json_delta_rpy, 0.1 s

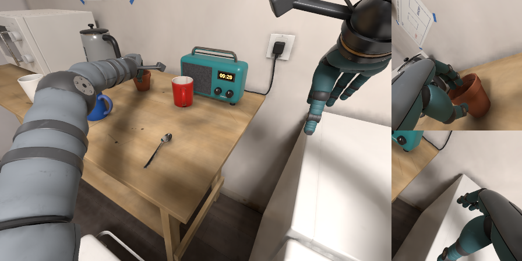R 484 9 1031, 0 0 -100, 100 0 0, 96, tips 15 -12 123, 21 106 124, 4 106 125, -13 107 122, -28 104 102. L 626 620 941, 44 43 -79, -58 -54 -61, 34, tips 15 -22 124, 24 -71 126, 6 -71 125, -10 -40 66, -21 -39 60. Camera 129 47 1204, 68 41 -61, 52 -85 0

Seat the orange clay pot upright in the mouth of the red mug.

{"left": {"position": {"x": -0.1, "y": -0.3, "z": -4.7}}}
